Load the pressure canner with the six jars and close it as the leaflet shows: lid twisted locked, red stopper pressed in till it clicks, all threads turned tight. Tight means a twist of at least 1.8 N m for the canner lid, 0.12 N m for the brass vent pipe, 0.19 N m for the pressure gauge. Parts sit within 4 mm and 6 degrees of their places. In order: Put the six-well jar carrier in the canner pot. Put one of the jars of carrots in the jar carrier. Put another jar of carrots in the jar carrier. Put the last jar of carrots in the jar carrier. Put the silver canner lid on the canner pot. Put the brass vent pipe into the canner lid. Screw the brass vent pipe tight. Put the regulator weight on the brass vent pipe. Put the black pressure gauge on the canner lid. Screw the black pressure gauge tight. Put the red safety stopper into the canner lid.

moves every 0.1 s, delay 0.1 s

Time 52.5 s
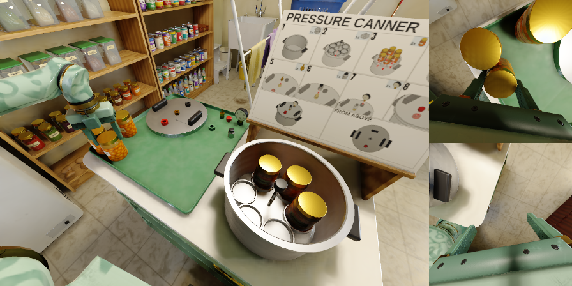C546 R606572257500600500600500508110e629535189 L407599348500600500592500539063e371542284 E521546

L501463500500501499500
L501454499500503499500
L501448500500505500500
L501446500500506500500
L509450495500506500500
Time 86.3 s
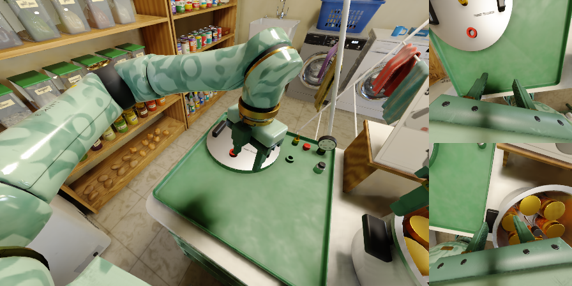C546 R583575282500600500600500491055e627527224 L516580314500600500563500422054e445540325 E521546

R464504539501508500500 L491511541501493500500
R464504540501507500500 L491511540501493500500
R464505541501508501500 L491511541500492500500e492507500
R466506542501508501500 L491510541500492500500e494508500
R469508543501508500500 L491510541501493500500
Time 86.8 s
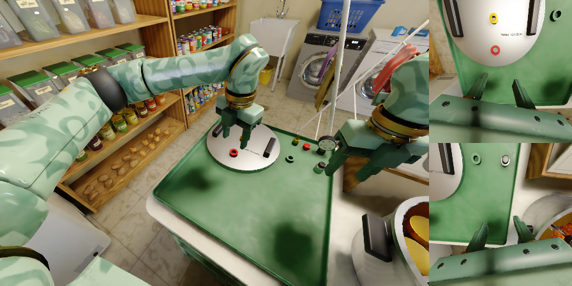C546 R564578303500600500597500476055e615527250 L511586336500600500573500431054e440542325 E521546

R473512545501508500500 L491511541501493500500
R479515547501508500500 L491511541500492499500
R484519548501508500500 L492511541500492499500
R488521548501508500500 L492511541501493500500
R491523548501508500500 L492511540501493500500
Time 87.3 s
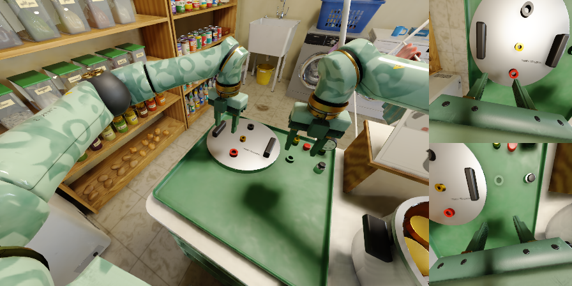C546 R553587328500600499593500462055e597532268 L507593358500600499581499442054e442544325 E521546

R493523548501508500500 L492510538501493500500
R494521545502507499500 L493509535501494500500
R495517537502506499500 L495507528501495500500
R497512526501504500500 L497504519501496500500
R499506515501502500500 L499501510
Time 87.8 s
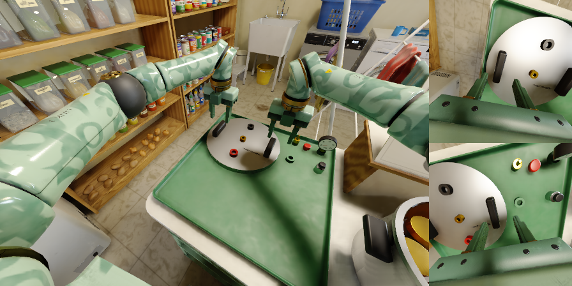C546 R550597348499600499588500452055e574539280 L503597375500600499587500451054e451544324 E521546

hold
hold
hold
R500499500
hold
hold
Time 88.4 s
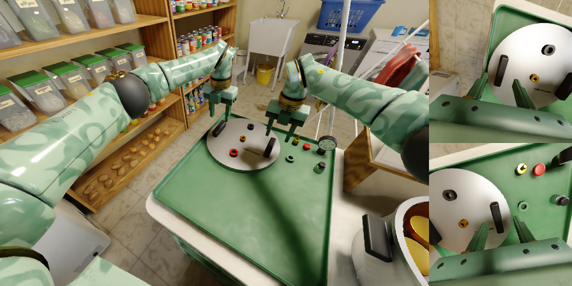C546 R550597350500600500587500451055e572539280 L503597376500600500587500451054e451544324 E521546

R499498499
hold
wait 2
R495509498501501500500 L500510500500501500500
R491518497 L500521500500502500500
R493523497 L500526500500502500500
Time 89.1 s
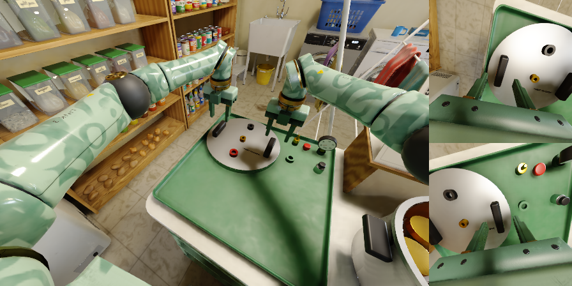C546 R548600349500600500587500451055e573541280 L503601376500600500587500450054e452547324 E521546

R497522498 L500524500
R499521499 L500522499
R500518499 L500519499
R500511500 L499511500
hold
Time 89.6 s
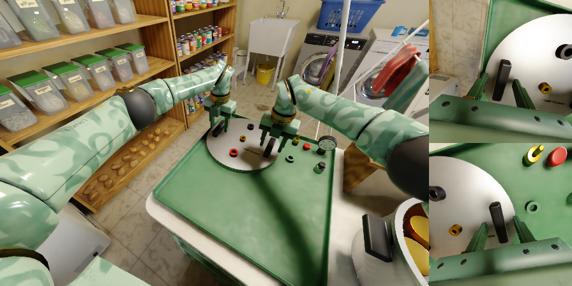C546 R547611349500600500587500451055e571547280 L503613376500600500586500449054e453552323 E521546

R500499499
hold
hold
hold
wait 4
R500499500500500500460 L500499500500500500460
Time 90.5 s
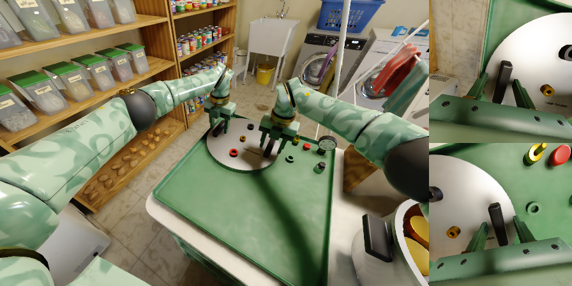C546 R547611349500600500587500451055e572547280 L503613376500600500586500449054e453552323 E521546

R500499500500500500460 L500499499500500500460
R499500499500500500460 L500499499500500500460
R501500499500501499478 L498499500500500500474
hold
hold
R501494499 L497493501
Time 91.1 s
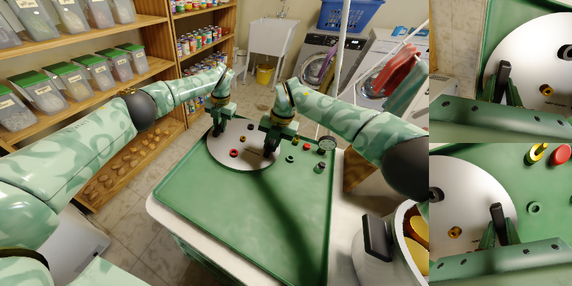C546 R547611349500600500587500450022e571547280 L503613376500600500586500449022e453552323 E521546

R501484499500500500500 L497483501
R503471500500497500500 L496470498500497500500
R505461502501493500500 L495460493501493500500
R504458500501489500500 L491457485501489499500
R500460493500487500500 L486459474500487499500e462489503
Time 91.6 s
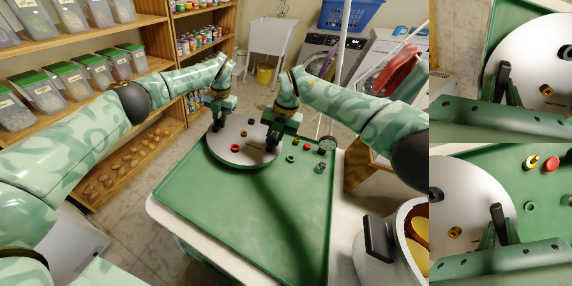C546 R548600350500600500590500456022e571539280 L502601373499600500589501455022e447545325 E521546

R496463483500486500500 L483463463500486499500e458491502
R493468475500487500500 L482467455500487499500e458492499
R492471470500487501500 L481470450500487500500e461494497
R491472470500486501500 L481471449499487500500
R490472471499486500500 L482472450499487500500
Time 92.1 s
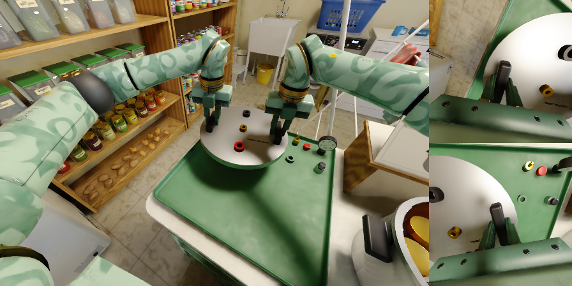C546 R544584340500600501598500479022e582529276 L494586352500600501598501478022e426543324 E521546

R489471471499486500500 L482471449499486499500
R489472471500486500500 L483472449500487500500
R489472471500487501500 L484472450500487500500
R490475474499488500500 L487475455500488500500
R492479479499490500500 L489479464500490500500e492489497
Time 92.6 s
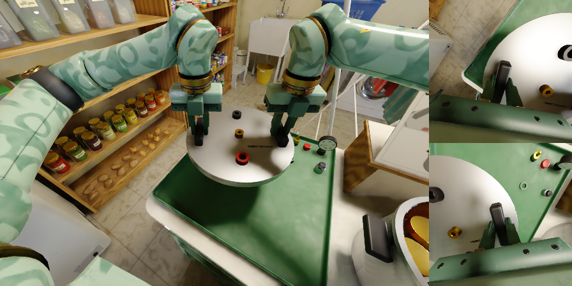C546 R538571326500600501600500502022e588520271 L487573325500600500600500501022e417540322 E521546

R495486485499493500500 L492485476500494500500
L495491490500497500500
R501496497
L498497500
R502496498500498500500
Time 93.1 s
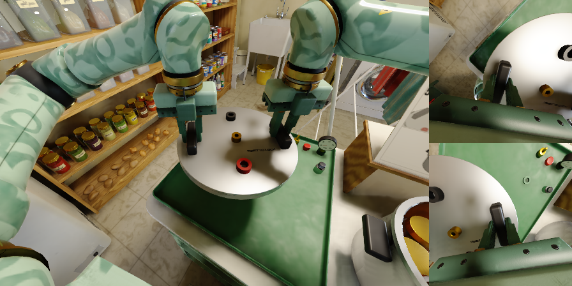C546 R536568322500600500600500509022e588518270 L485569317500600499600500508022e416538321 E521546

B500499501
B498494502
B495487503
B493480505
B491474507
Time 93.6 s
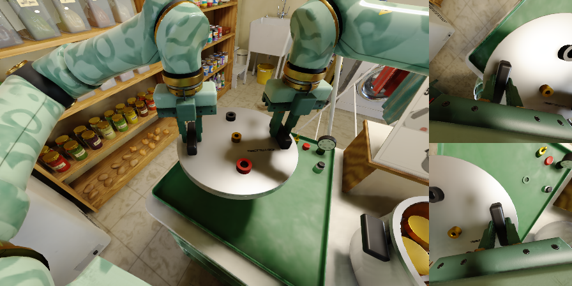C546 R536568322500600500600500509022e589518269 L485569317500600499600500508022e417538320 E521546

B489468509
B487461510
B485456512
B484452513
B483449513
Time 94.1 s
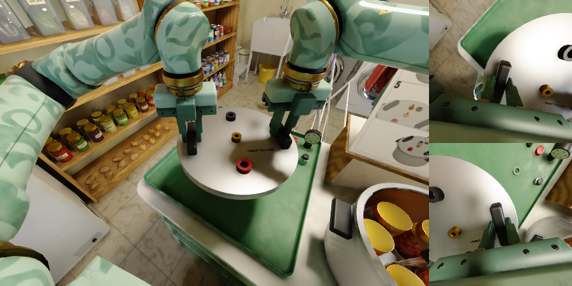C546 R536568322500600500600500509022e590518269 L485569317500600500600500508022e417538320 E521546

R501496499 B481444515
B481442515
B481443515
B481442515
B481442516
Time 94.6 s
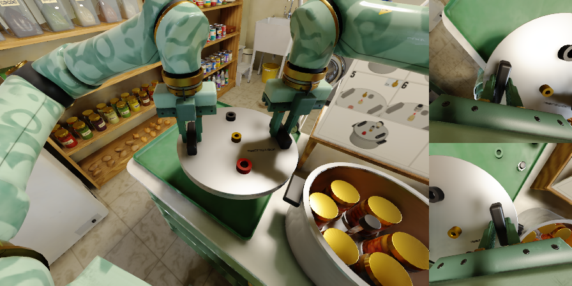C546 R536568322500600500600500509022e590518269 L485569317500600500600500508022e418538319 E520546

B481445515
B481446514
B483449513
B485453513
B486459511
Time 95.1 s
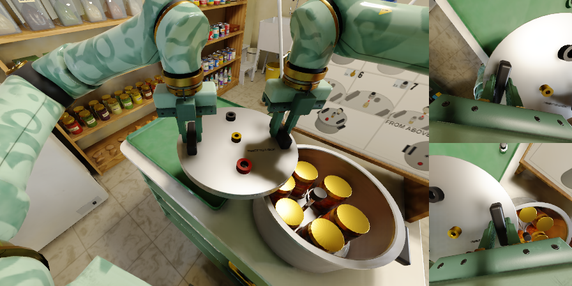C546 R536568322500600500600500509022e590518270 L484569317500600500600500508022e417538320 E521546

B487464510
B490470508
B492476506
B494483504
B496490503
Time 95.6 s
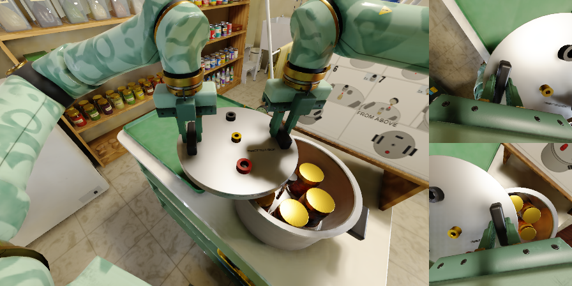C546 R535568322500600500600500509022e588518270 L484569317500600500600500508022e416538321 E520546

hold
hold
hold
hold
hold
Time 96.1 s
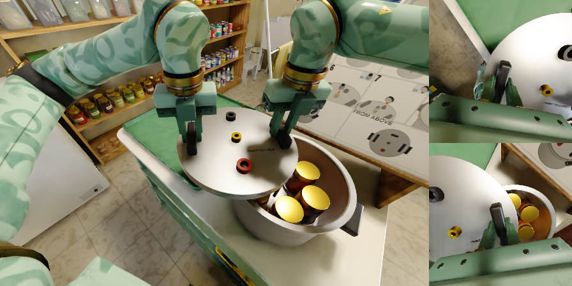C546 R536568322500600500600500509022e588518270 L485569317500600500600500508022e416538321 E521546

hold
hold
R511500498500495500500 L512500489500495500500
R522501497500490500500 L525501479500490500500
R531500496500487500500 L535500474501487500500e539499508
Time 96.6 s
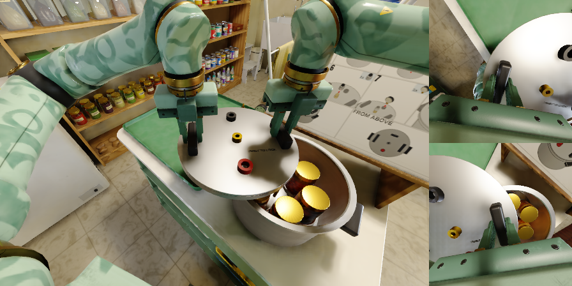C546 R539569322500600500599500515022e592519268 L488570314500600499599500514022e422540323 E521546

R532496495500485500500 L539496472501486500500e544497507
R532496494500484499500 L540496470500484500500e548495505
R531498494500484499500 L541498470500484500500e550498502
R531499495500484499500 L543499471500484500500e551500498
R528499495500484499500 L541500473501484500500e548497495
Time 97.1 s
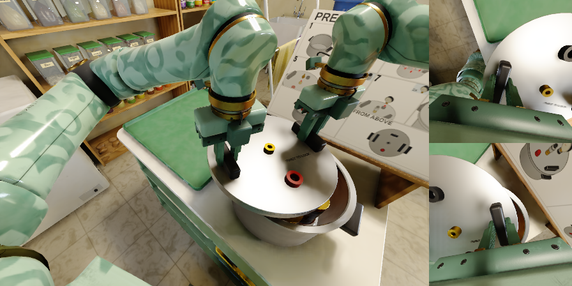C546 R556569320500600501592500540022e602518261 L509571299500600500592500539022e447539325 E521546

R519503496500486499500 L532504478501486500500e535500495
R509508498500488499500 L521508485500488500500e524506495
R502505500 L510505494500492500500e512505497
Le504501499
R498496497500498499500
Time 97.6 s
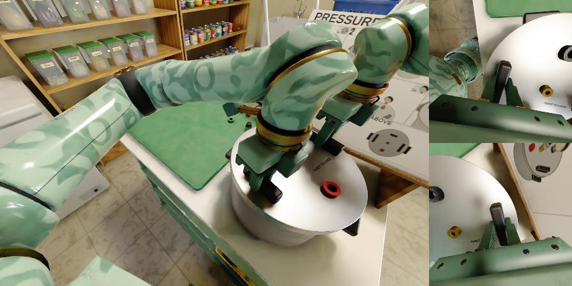C546 R564573320500600501583499556022e605520259 L521575291501600500583499555022e459541323 E521546

L500496500
hold
R498497498
R499498498500499500500 L501498502
R500500498 L501500502500499500500
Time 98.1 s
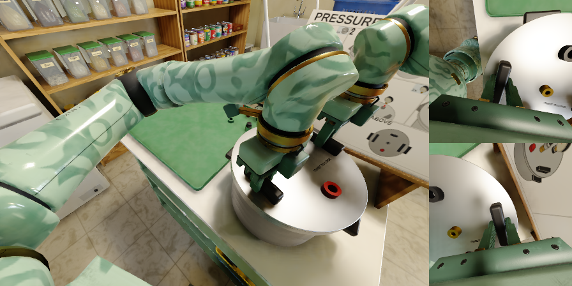C546 R564574321500600501583499556022e605520259 L521575291501600500583500555022e459541323 E521546

R500501498 L501501502
R499501498 L500502501
R498502497 L500502501
R498502498 L500502501
R498502499 L501503502
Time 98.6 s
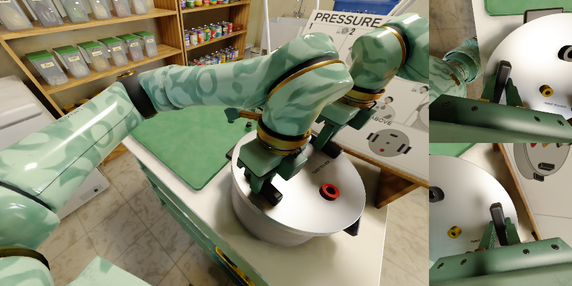C546 R564576321499600500583500556022e605522259 L521577291500600499584500555022e459543323 E521546

R500495499500499499500 L501496501501499499500
hold
hold
hold
hold
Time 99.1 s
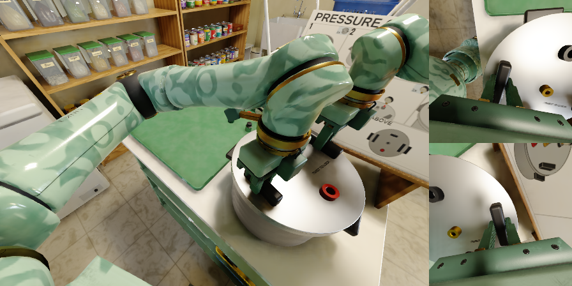C546 R564576320500600500583500556022e605521259 L521577291501600499584500555022e459543323 E521546

hold
R499497499 L501497502
R499499499500498499500 L501499502501498500500
R499501499 L501501502
R499502498 L501503502
R499502498 L501502502
R499501498 L501502502
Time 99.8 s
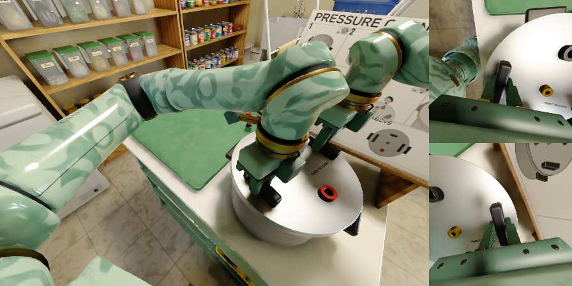C546 R564578320500600500583500556022e605523259 L521579291500600499583500555022e459544323 E521546

R500501498 L501502503
R499502498 L501501503
R499503498 L501502503
R500497500500500500500 L500497500500500500500
R500497499500499500500 L501497501500499500500
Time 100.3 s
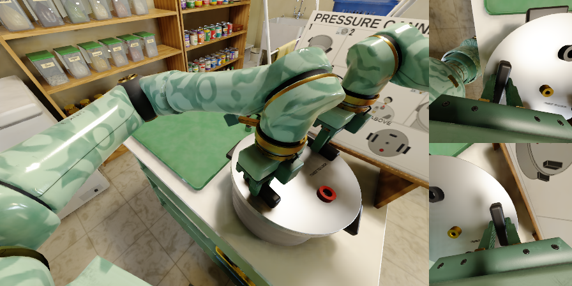C546 R564578321500600500583500556022e605523260 L521580291501600499584500555022e459545323 E521546

hold
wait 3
R500498498500500500500 L500498503501500500500
R502498493500505500500 L498499507501505500500
R505499489500511500500 L495499512501511500500
R506500485500515500500 L494500515501515500500
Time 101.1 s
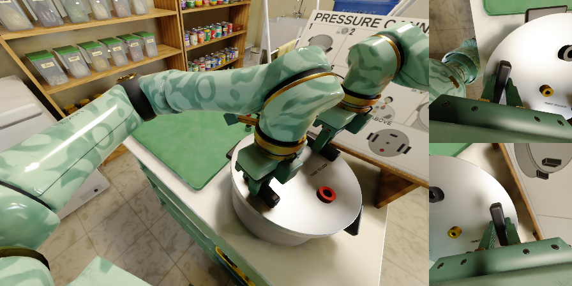C546 R565578319500600500586500550022e607523258 L520580292501600499587500549022e456544323 E521546

R506501483500516500500 L494501517501516500500
R506502482500517500500 L494502518501517500500
R505503481500518500500 L495503518500518500500
R503503481500518500500 L496503519500518500500
R502503481500518500500 L496503519500518500500
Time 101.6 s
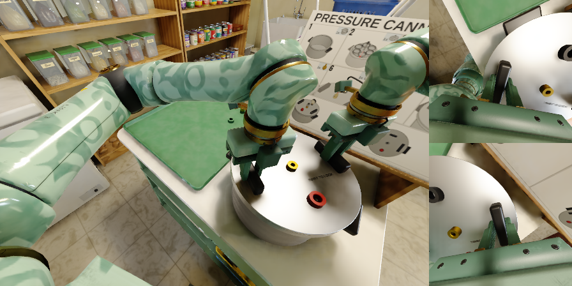C546 R568578311501600501598499518022e613525252 L518580301500600500599500517022e450540325 E521546

R501503481499518500500 L497503518500518500500
R500503480499518500500 L498503518500518500500
R499503480499518500500 L499503518500518500500
R498503480499518500500 L500503518500518500500
R496503481499518500500 L501502518500518500500
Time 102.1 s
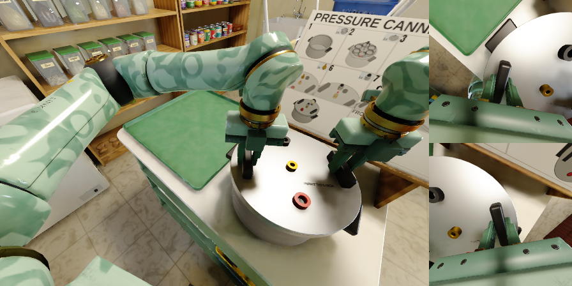C546 R568578302501600501598499483022e617526246 L518580310500600500598500481022e447535325 E521546

R495503481499518500500 L502502518500518500500
R494503481499519500500 L503502518500519500500
R493503481499519501500 L503502517500519500500
R493503483499517501500 L503502515500517500500
R493503485499515501500 L503502514500515500500
